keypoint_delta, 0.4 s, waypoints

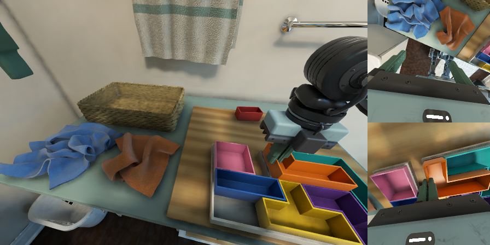R 222 256 179, 1 100 1, 98 0 -19, 2. L -264 41 157, 0 100 0, 100 0 0, 110. Base. Camera 328, 0 63 78, 100 0 0

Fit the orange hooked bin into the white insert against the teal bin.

R500521500504500499496500501 L500500500 B500500500
